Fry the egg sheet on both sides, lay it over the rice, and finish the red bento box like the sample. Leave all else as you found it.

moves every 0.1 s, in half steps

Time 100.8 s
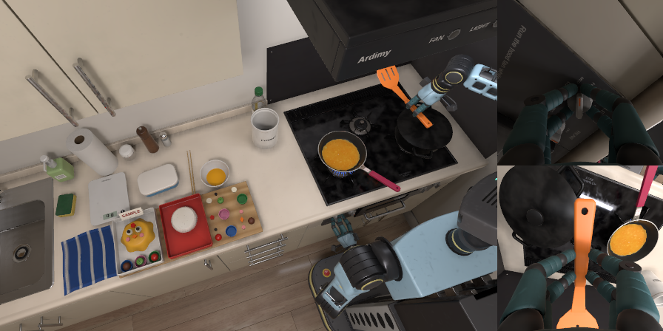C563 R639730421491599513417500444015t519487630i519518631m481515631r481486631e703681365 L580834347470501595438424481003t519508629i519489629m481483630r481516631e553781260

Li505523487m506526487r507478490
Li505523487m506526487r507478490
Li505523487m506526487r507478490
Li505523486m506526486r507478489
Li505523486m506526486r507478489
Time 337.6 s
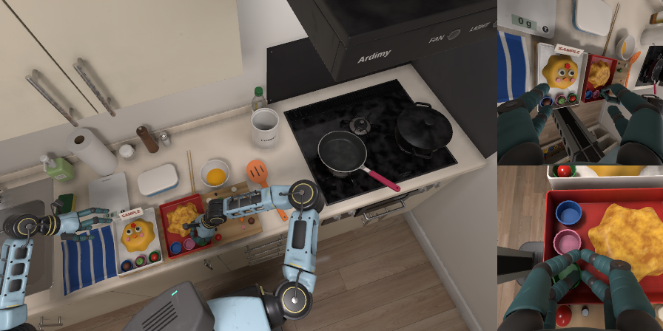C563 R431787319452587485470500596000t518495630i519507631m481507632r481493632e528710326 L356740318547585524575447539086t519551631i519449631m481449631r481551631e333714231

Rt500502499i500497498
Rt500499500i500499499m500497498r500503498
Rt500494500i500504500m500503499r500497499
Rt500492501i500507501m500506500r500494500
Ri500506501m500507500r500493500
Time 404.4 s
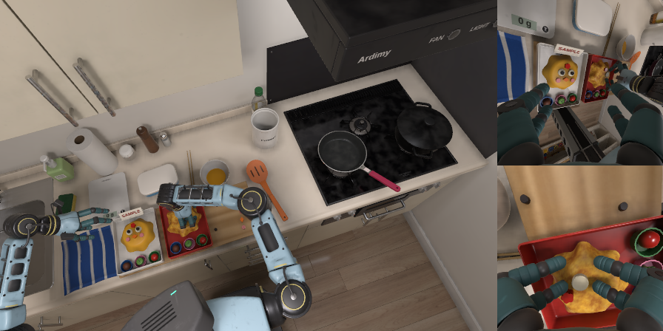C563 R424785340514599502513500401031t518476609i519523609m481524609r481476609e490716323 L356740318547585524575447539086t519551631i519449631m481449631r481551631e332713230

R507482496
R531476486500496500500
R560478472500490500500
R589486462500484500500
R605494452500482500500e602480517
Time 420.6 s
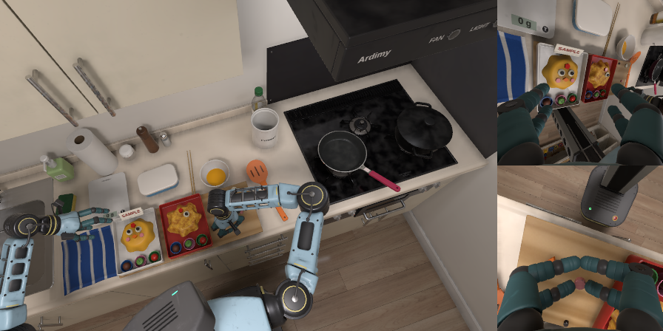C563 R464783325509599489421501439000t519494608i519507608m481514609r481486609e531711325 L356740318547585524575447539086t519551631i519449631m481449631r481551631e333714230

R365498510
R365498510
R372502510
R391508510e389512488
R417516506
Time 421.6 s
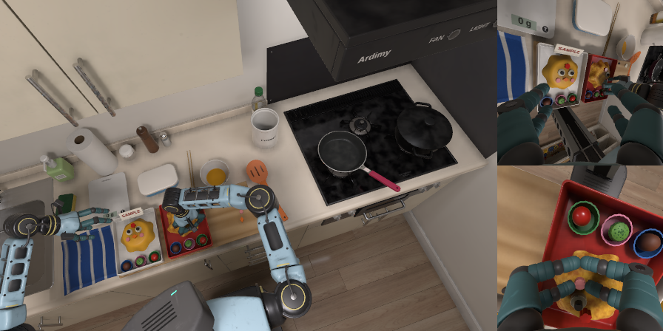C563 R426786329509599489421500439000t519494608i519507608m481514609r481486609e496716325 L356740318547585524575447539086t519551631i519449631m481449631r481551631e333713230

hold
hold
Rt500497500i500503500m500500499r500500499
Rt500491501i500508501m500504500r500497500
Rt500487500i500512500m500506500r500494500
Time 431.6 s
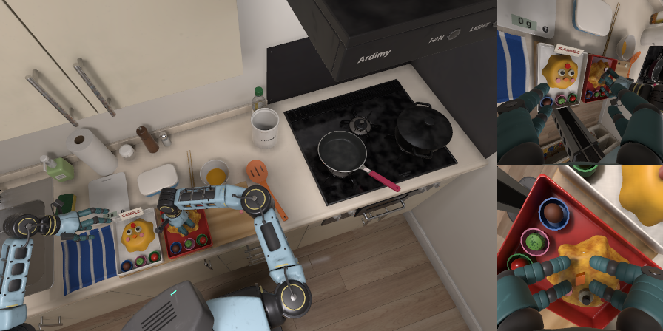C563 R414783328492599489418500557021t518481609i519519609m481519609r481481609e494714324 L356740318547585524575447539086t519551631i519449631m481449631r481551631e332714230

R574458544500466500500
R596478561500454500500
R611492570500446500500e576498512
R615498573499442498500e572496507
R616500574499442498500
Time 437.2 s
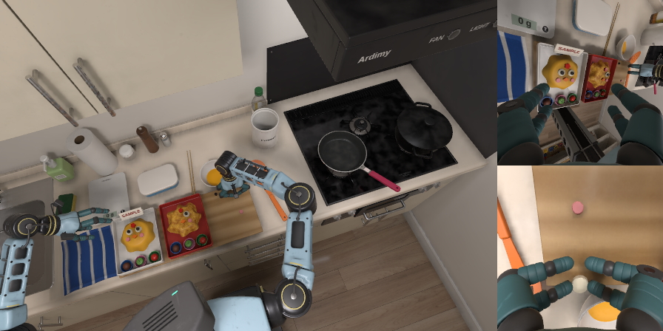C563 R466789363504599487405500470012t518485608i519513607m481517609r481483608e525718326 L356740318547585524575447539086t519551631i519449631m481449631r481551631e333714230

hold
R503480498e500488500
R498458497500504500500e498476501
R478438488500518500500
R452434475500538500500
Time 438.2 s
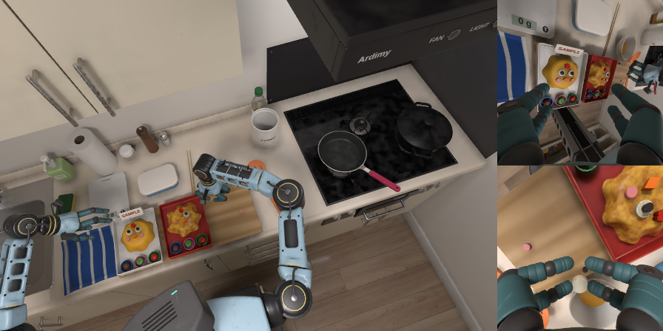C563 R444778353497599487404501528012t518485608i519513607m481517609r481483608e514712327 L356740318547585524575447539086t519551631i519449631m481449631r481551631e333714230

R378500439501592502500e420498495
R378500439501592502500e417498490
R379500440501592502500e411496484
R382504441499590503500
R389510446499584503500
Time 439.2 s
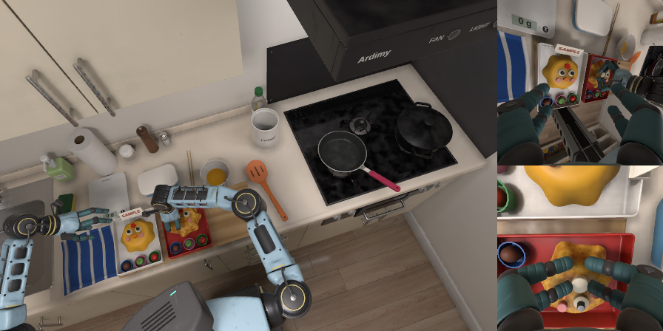C563 R405785335487599496471500596012t518485608i519513607m481517609r481483608e486715322 L356740318547585524575447539086t519551631i519449631m481449631r481551631e333714230

hold
hold
hold
R503500498
hold
Rt500498501i500503501m500499499r500501500
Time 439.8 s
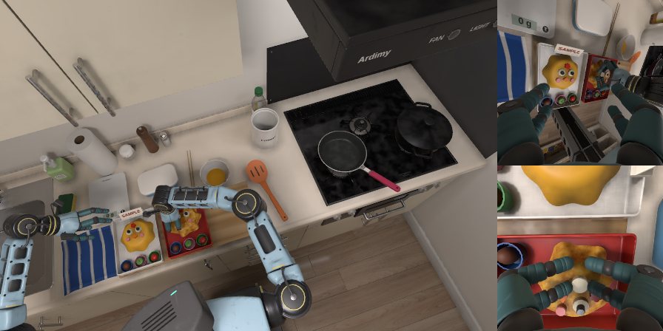C563 R405786335486599496471500596012t518485608i519513607m481517609r481483608e487715322 L356740318547585524575447539086t519551631i519449631m481449631r481551631e333714230

Rt500494501i500507502m500503500r500497501
Rt500492501i500510502m500506500r500494501
Rm500506500r500494500
Rt500496500r500496500
hold
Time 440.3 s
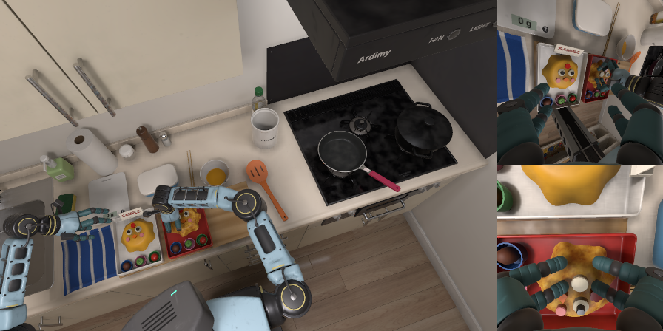C563 R405786335486599496470500596029t518477609i519523609m481523609r481477609e487715322 L356740318547585524575447539086t519551631i519449631m481449631r481551631e333714230

hold
R503496498
R503488498
R507476500498496501500
R527464514494482506500
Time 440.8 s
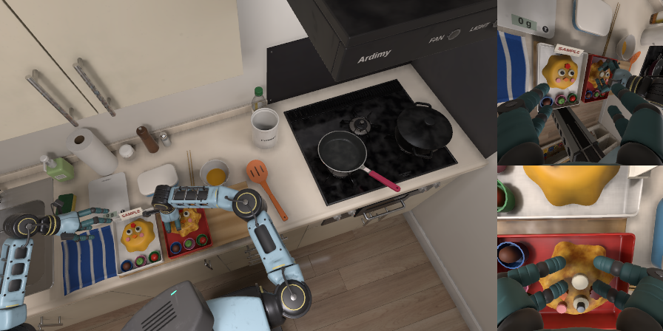C563 R405785335486599496470500596031t518476609i519523609m481524609r481476609e487715322 L356740318547585524575447539086t519551631i519449631m481449631r481551631e333714230

R553458529489462509500e554492519
R585468547483440515500e578504525
R604484558478424518500
R614496564476416522500
R616500567474414523500
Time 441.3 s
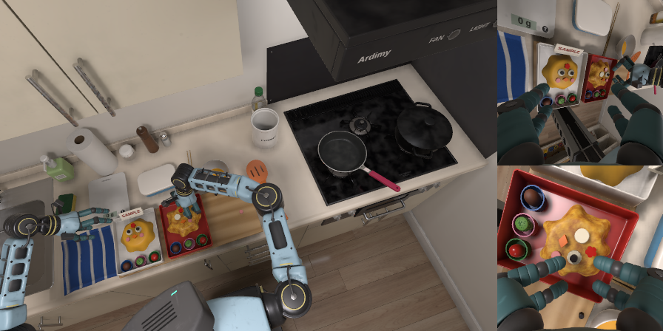C563 R422779344482596477433505574031t518476609i519523609m481524609r481476609e502716326 L356740318547585524575447539086t519551631i519449631m481449631r481551631e333714230

R615504565474414523500
R610512561476418522500
R589532546480434517500
R564554531486452511500
R535560516493474504500
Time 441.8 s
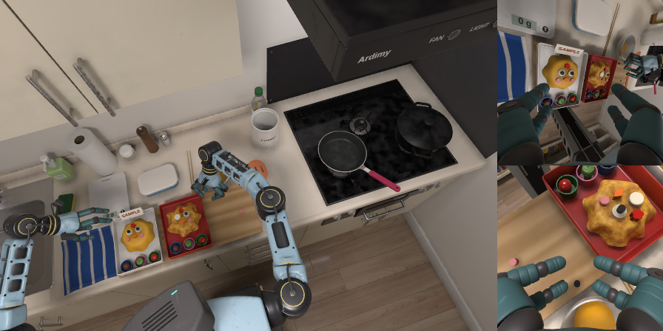C563 R443783356487587453404500527031t518476609i519523609m481524609r481476609e501724326 L356740318547585524575447539086t519551631i519449631m481449631r481551631e332714230

R517554504498488501500
R508536498
hold
hold
hold
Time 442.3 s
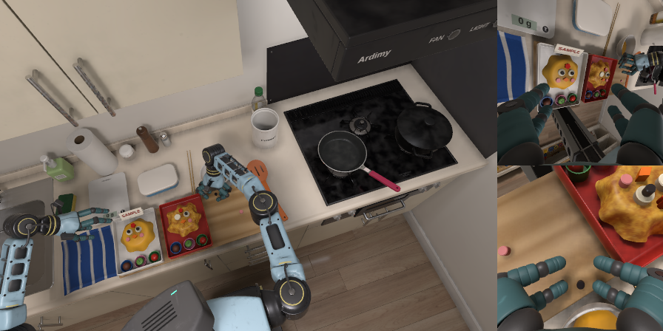C563 R445790357489587451402500522031t518476609i519523609m481524609r481476609e497728324 L356740318547585524575447539086t519551631i519449631m481449631r481551631e332714230

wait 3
Rt500505500i500495500m500495500r500505500
hold
Rt500501500i500499500m500499500r500501500
Rt500502500i500497499m500497499r500503499
R503502498t500500501i500500501m500499500r500501500
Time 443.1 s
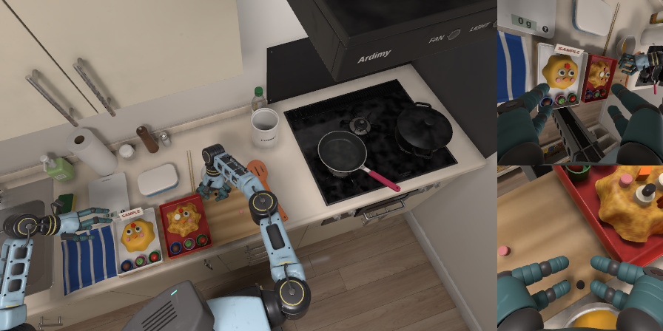C563 R444790357489587451402500522024t518480609i519520609m481520609r481480609e497728324 L356740318547585524575447539086t519551631i519449631m481449631r481551631e332714230

R502510499t500502499i500497499m500497499r500503499
R503516501t500503498i500495498m500495498r500505498
R503520501t500501500i500500501m500500501r500500501
R504516500i500501501m500501501r500499501
R503510498
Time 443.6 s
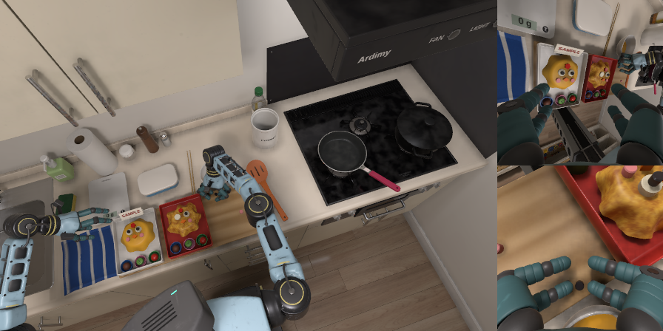C563 R444794358489586451402500522019t518482609i519517609m481517608r481483608e493729323 L356740318547585524575447539086t519551631i519449631m481449631r481551631e332714230

hold
Ri500501500m500502501
Rr500498501
hold
Rt500505500i500495500m500496501r500504501
hold
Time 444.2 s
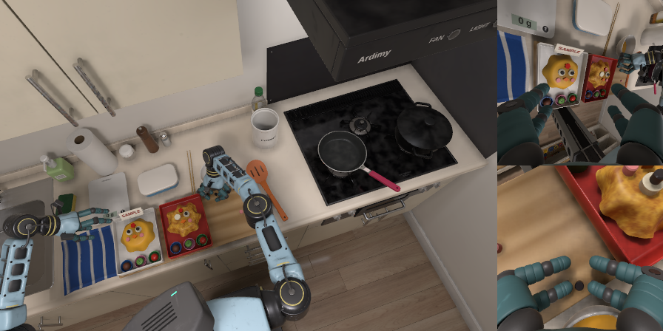C563 R444794358489587452402500522019t518483609i519518609m481517608r481483608e493729323 L356740317547585524575447539086t519551631i519449631m481449631r481551631e333714230

Rt500505500i500495500m500496501
Rt500505500i500495500m500496501r500504501
Ri500496500m500496501r500504501
Rt500501499i500498499m500499500r500501500
Rt500501498i500497497m500498498r500502498
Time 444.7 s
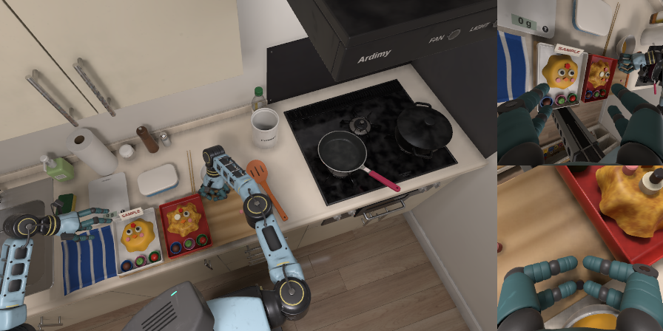C563 R444794358489587452402500522005t518489608i519511609m481512608r481488608e493729323 L356740318547585524575447539086t519551631i519449631m481449631r481551631e333714230

hold
Rt500502500i500497499m500497499r500503499
Rt500501500
Rt500501500i500499500
R506500494
R510500494
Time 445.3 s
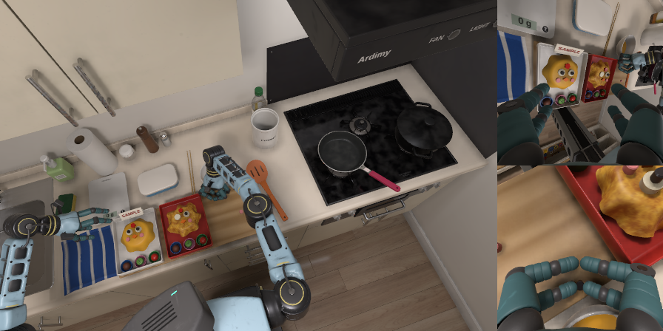C563 R444794358489587452402500522000t518491607i519508607m481511607r481488607e493729323 L356740318547585524575447539086t519551631i519449631m481449631r481551631e333714230

R515498491
R520498487m500497499
R524498485e542494512
R526498484
R526500484
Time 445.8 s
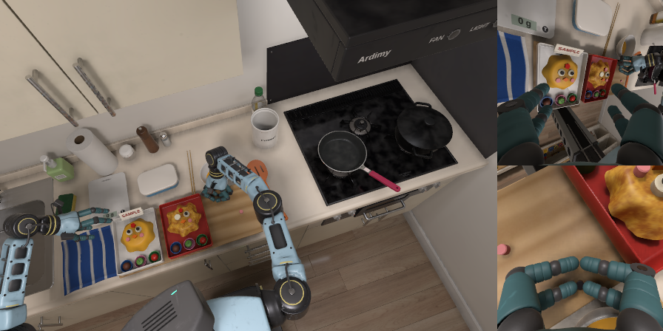C563 R448794356489587452402500522000t518491607i519508607m481511608r481488608e502729325 L356740318547585524575447539086t519551631i519449631m481449631r481551631e332714230

R522500486t500499502i500502503m500499502r500502502
R519500489
R515500491i500502502m500498502
Rr500502501
R507502496m500497500
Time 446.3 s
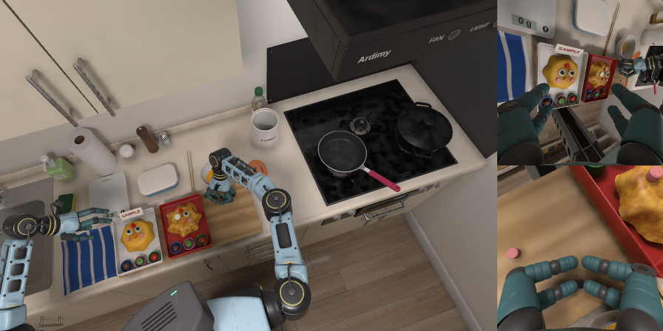C563 R451793354489587452402500522003t518490609i519510609m481512610r481489610e508728326 L356740318547585524575447539086t519551631i519449631m481449631r481551631e332714230

Rr500502500
Rm500496500
Rm500496499r500502499
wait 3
R503500498500500500500m500496498r500503498
Rm500495498
hold
hold
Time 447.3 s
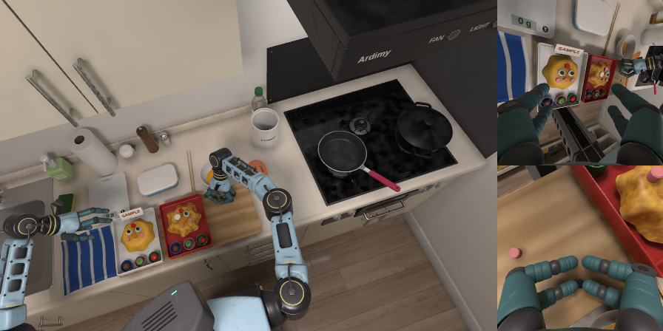C563 R451793354489587452402500522004t518490609i519510609m481510610r481489610e508728326 L356740318547585524575447539086t519551631i519449631m481449631r481551631e333714230

Rm500496497r500503497
hold
Rm500496497r500504497
R503498498m500496497
hold
Rt500491500i500509500m500505498r500495498
Rm500508499r500493499
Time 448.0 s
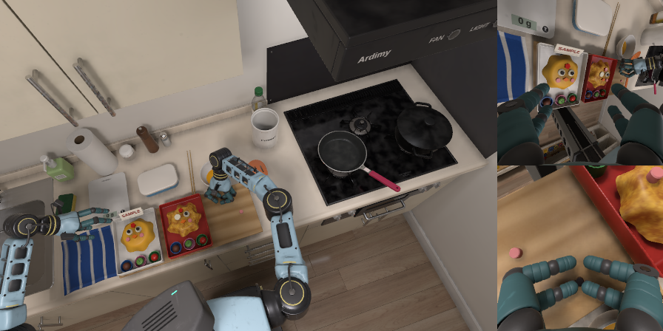C563 R451793354489587452402500522012t518486609i519514609m481511608r481488608e508728326 L356740318547585524575447539086t519551631i519449631m481449631r481551631e332714230

Rm500509500r500492500
Rm500506501r500495501
hold
hold
R503500498503500501500
R503502498510502496500
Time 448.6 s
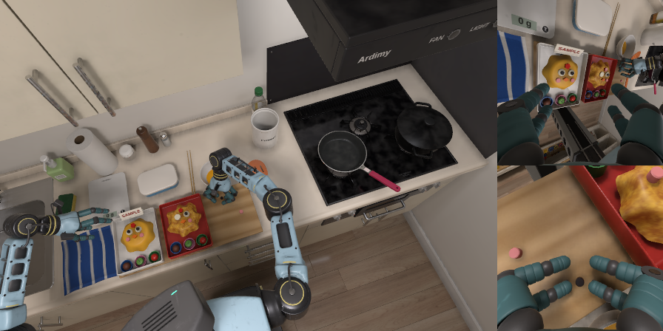C563 R451793354489587452402500522021t518481609i519519609m481518608r481482609e509728326 L356740318547585524575447539086t519551631i519449631m481449631r481551631e332714230

R503504498517504494500
R501502497528506492500
R501500497534508491500
R501498497539510490500
R502498496537510491500
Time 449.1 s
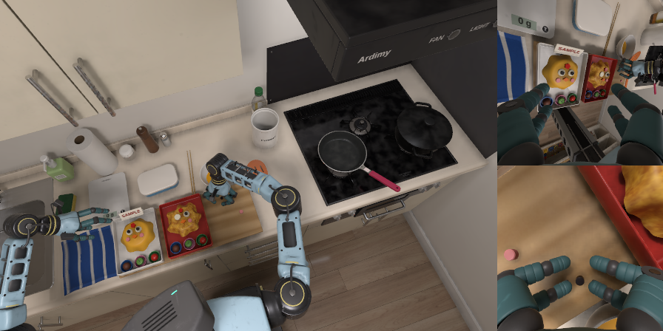C563 R451794355492594468403501526021t518481609i519519609m481518609r481482609e516725327 L356740318547585524575447539086t519551631i519449631m481449631r481551631e332714230

R501498497531508493500
R502498499523506495500
hold
hold
R503500498502500499500
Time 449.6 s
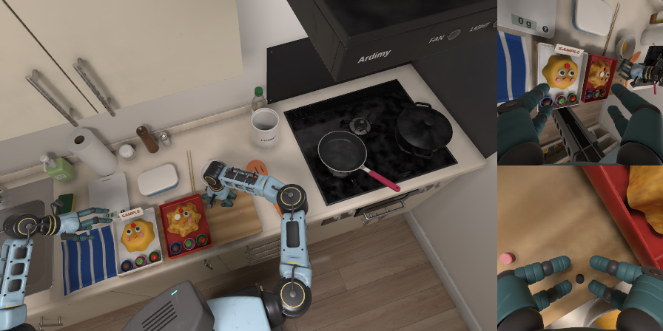C563 R451794355496599486405500531021t518481609i519519609m481518609r481482609e519722327 L356740318547585524575447539086t519551631i519449631m481449631r481551631e332714230

hold
hold
hold
hold
R501508494
R499516491
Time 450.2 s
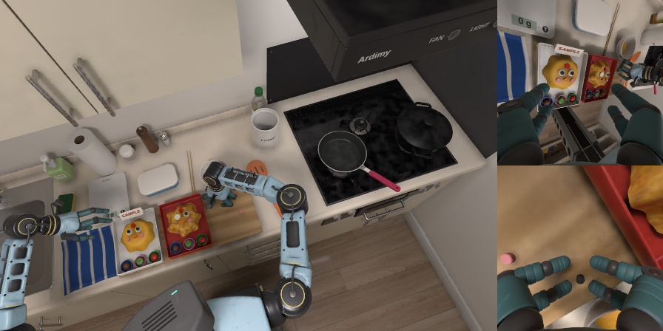C563 R451794355496599487405500531021t518481609i519519609m481518609r481482609e519722327 L356740318547585524575447539086t519551631i519449631m481449631r481551631e332714230

R499516491
hold
hold
Rm500501501r500499501
Rm500501502
Rt500505500i500495500m500496502r500504502
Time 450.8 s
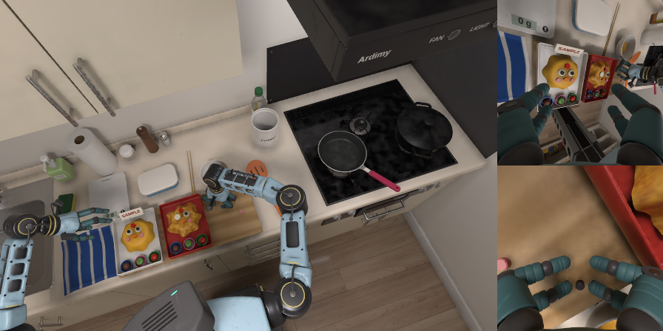C563 R451796354496599487405500531021t518481609i519519609m481518608r481482608e519723327 L356740318547585524575447539086t519551631i519449631m481449631r481551631e333714230

Rm500496501r500504501
Rt500505500i500495500m500496501r500504501
Rt500505500i500495500m500496501r500504501
Rt500505500i500495500m500496501r500504501
Rt500505500i500495500m500496501r500504501
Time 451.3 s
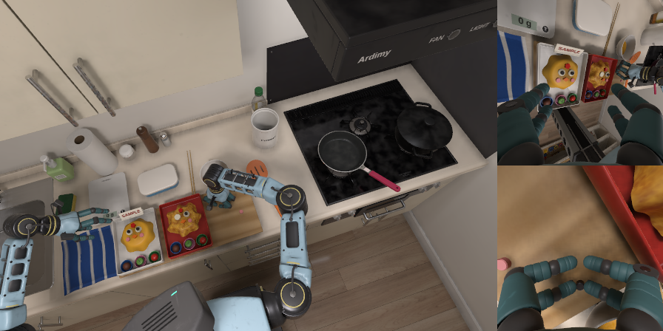C563 R450796354496599487405500531006t518489609i519512609m481512609r481487609e519723327 L356740318547585524575447539086t519551631i519449631m481449631r481551631e332714230

Rt500505500i500495500m500501501r500499501
Rt500505500i500495500
Rt500500499i500499499m500499499r500501499
Rt500501498i500498498m500497499r500503499
Rt500500498i500499498
R504496500t500502498i500497497m500495498r500505498
R504488500m500496498r500504498
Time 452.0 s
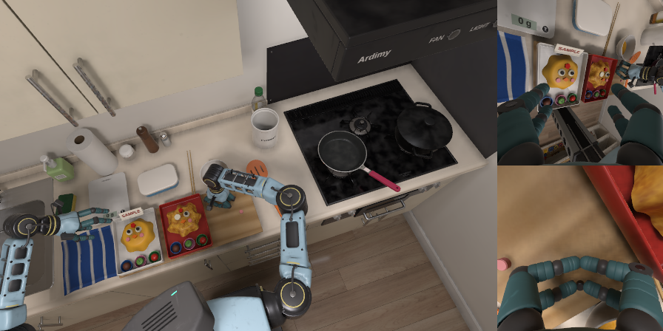C563 R451796354496599487405500531000t518494608i519507608m481511608r481488608e519723327 L356740318547585524575447539086t519551631i519449631m481449631r481551631e333714230

R503470498t500501500i500499499m500498499r500502499e501484502
R503456498e506474501
R503462498m500498499r500502499
R502478499
hold
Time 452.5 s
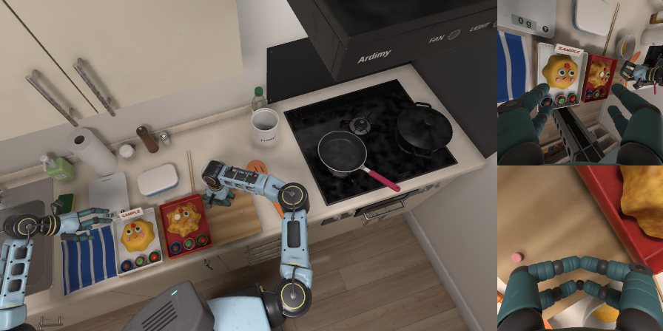C563 R451790354496599487405500531000t518494608i519507608m481512609r481488609e520719327 L356740318547585524575447539086t519551631i519449631m481449631r481551631e332714230

hold
hold
hold
R503478498
R500458496501502502500
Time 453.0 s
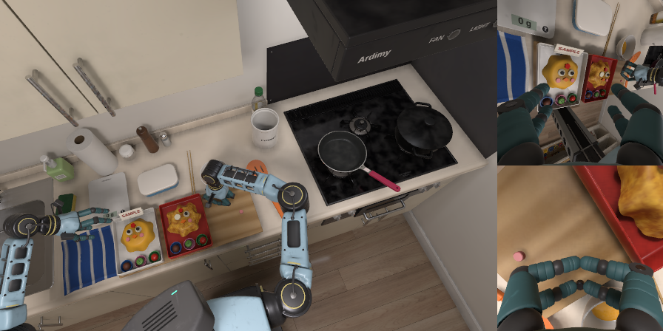C563 R451788354496599487405500531000t518494608i519507608m481512609r481488609e520719327 L356740318547585524575447539086t519551631i519449631m481449631r481551631e332714230

R473442486501518502500
R441444473500538500500
R408460458500556500500
R389480449500568500500e421490501
R378494443498576501500e411494496
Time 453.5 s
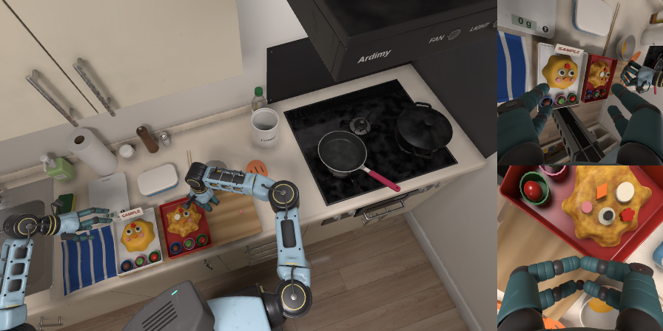C563 R434779347492599489421500561000t518494608i519507608m481512609r481488609e512715328 L356740318547585524575447539086t519551631i519449631m481449631r481551631e333714230

R376498443498578501500e402494490
R376498443499578503500
R379502445501576502500
R402514455501562502500
R430526466501544502500
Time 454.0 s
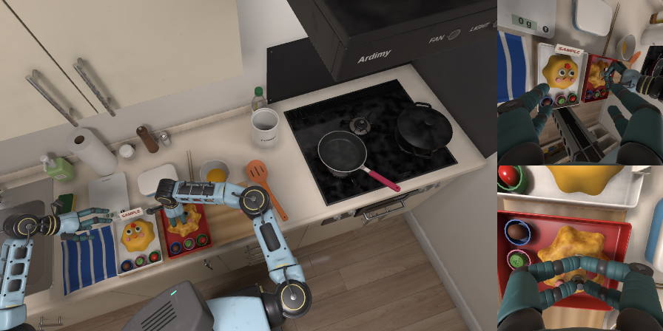C563 R409780336488599494463501593000t518494608i519507608m481512609r481488609e491715324 L356740318547585524575447539086t519551631i519449631m481449631r481551631e333714230

R462528481502524503500
R486522492
R499512498501504502500
hold
hold
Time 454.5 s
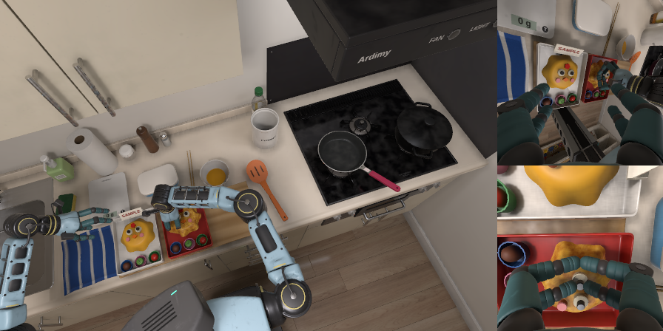C563 R405784335487599496471500596000t518494608i519507608m481512609r481488609e487717322 L356740318547585524575447539086t519551631i519449631m481449631r481551631e333714230

hold
hold
Rt500500499i500499500
Rt500497500i500502500m500500499r500500499
Rt500492501i500507501m500503500r500497500
Rt500490501i500510501m500506500r500494500
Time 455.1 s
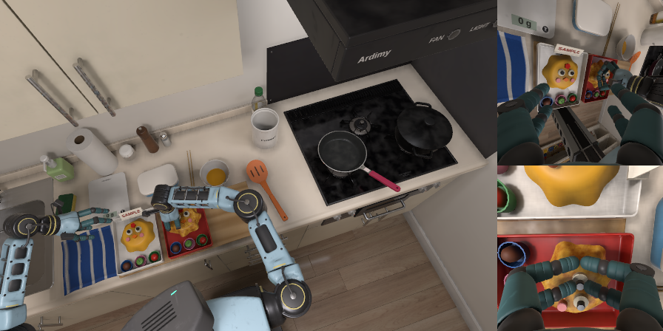C563 R405784335487599496470500596003t518490609i519509608m481513609r481487609e487717322 L356740318547585524575447539086t519551631i519449631m481449631r481551631e333714230

Rt500492501
hold
Rt500498500
hold
R503496498
R503488498
